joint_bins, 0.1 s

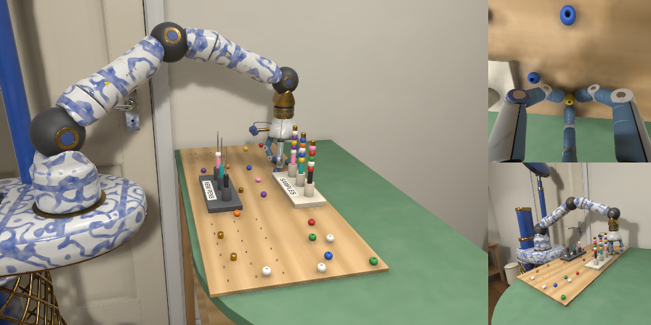R joints -31 53 -32 69 27 66 -66, 624 138 11, 0 -1 -100, 43 90 -1, 20, tips 0 -17 133, 15 9 133, -17 9 133. Torso joints 488. Base. Camera 275 -876 446, 21 90 -37, 97 -22 1

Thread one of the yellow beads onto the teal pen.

128 128 128 128 128 128 128 21 128 129 128 127 127 128 129 128 128 128 128 128 128
